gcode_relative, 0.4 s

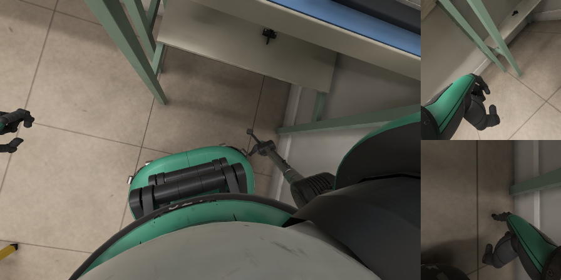R 136 -357 66, -39 31 -86, 28 -86 -44, 90, tips 17 28 107, 23 121 117, 4 144 110, -9 40 66, -21 39 60. L 379 368 480, 0 0 -100, -77 64 -1, 16, tips 17 -25 106, 17 -69 108, 7 -44 74, -10 -40 66, -21 -39 59. Base. Head -15 59. Camera 262 -18 943, -1 -13 -99, -22 -97 13

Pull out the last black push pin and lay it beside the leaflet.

T1 G91 G1 X-0.1 Y-0.6 Z-9.2 A0.0 B0.0 C-0.5 S89.4
T2 G91 G1 X0.0 Y0.0 Z0.0 A0.0 B0.0 C0.0 S15.6
